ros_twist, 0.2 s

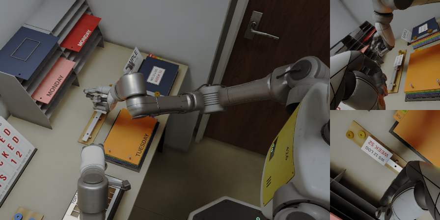R 764 -140 167, 98 0 -21, -21 0 -98, 0, tips 17 39 135, 17 62 136, 7 47 80, -11 44 71. L 618 90 160, 13 -23 -96, -49 83 -27, 0, tips 25 -68 94, 24 -58 110, 6 -43 69, -11 -41 63. Base. Camera 346 483 1128, 12 -56 -82, -95 -31 8

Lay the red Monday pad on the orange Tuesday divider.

right_twist: {linear: {x: 0.201, y: -0.034, z: 0.013}, angular: {x: 0.00, y: 0.00, z: 0.00}}
right_gripper: {position: 0.000}
right_thumb: {thumb_x: 0.000, thumb_y: 0.000, thumb_z: 0.000}
right_index: {index_x: 0.000, index_y: 0.000, index_z: 0.000}
right_middle: {middle_x: 0.000, middle_y: 0.000, middle_z: 0.000}
right_ring: {ring_x: 0.000, ring_y: 0.000, ring_z: 0.000}
left_twist: {linear: {x: 0.000, y: 0.000, z: 0.000}, angular: {x: 0.00, y: 0.00, z: 0.00}}
left_gripper: {position: 0.000}
left_thumb: {thumb_x: -0.005, thumb_y: 0.017, thumb_z: 0.013}
left_index: {index_x: 0.000, index_y: 0.000, index_z: 0.000}
left_middle: {middle_x: 0.000, middle_y: 0.000, middle_z: 0.000}
left_ring: {ring_x: 0.000, ring_y: 0.000, ring_z: 0.000}
cmd_vel: {linear: {x: 0.000, y: 0.000}, angular: {z: 0.00}}
